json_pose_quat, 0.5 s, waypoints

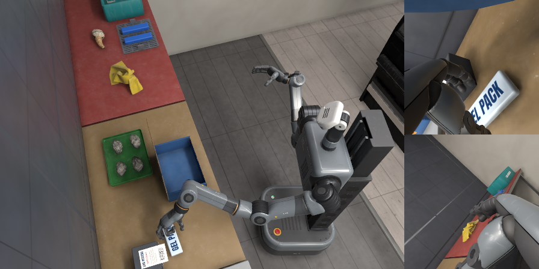R 278 -527 987, 88 48 3, 47 -87 17, 96, tips 17 -13 122, 29 106 123, 6 107 125, -18 107 121. L 747 307 872, -10 42 -90, -93 -36 -6, 76, tips 17 0 124, 28 -93 124, 6 -93 125, -13 -40 67. Base. Camera 583 771 2343, 2 -56 -83, -100 0 -2
{"right": {"position": [0.278, -0.527, 0.987], "rotation": [0.119, -0.657, -0.227, -0.709], "gripper": 0.096, "thumb": [0.017, -0.013, 0.122], "index": [0.029, 0.106, 0.123], "middle": [0.006, 0.107, 0.125], "ring": [-0.018, 0.107, 0.121]}, "left": {"position": [0.747, 0.307, 0.872], "rotation": [0.148, -0.809, 0.545, 0.163], "gripper": 0.076, "thumb": [0.017, 0.000, 0.124], "index": [0.028, -0.093, 0.124], "middle": [0.006, -0.093, 0.125], "ring": [-0.013, -0.040, 0.067]}, "base": [0.000, 0.000, 0.000]}

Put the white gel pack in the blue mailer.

{"left": {"position": [0.747, 0.314, 0.838], "rotation": [0.150, -0.809, 0.546, 0.160]}}
